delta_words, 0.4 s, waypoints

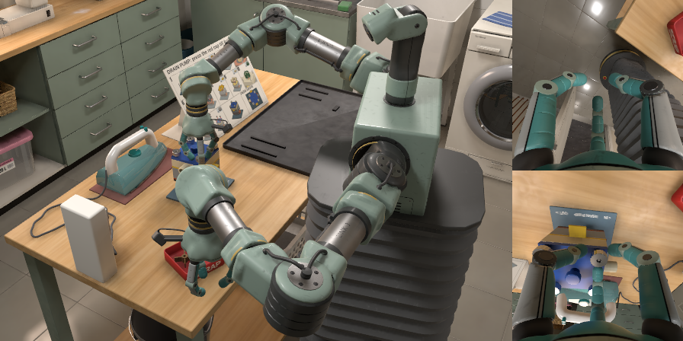R -165 905 1370, 0 100 0, -77 0 -64, 35, tips 0 -25 146, 22 13 146, -23 13 146. L -99 835 810, 0 100 0, -49 0 87, 37, tips 0 27 146, 23 -13 146, -23 -13 146. Base. Camera 1060, 0 57 82, 100 0 0

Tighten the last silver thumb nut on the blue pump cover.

R up 23 near 1 close 16t500503498i494497497m505497497 L right 0 tipaway 0t500499500i500500500m500501500 B500500500
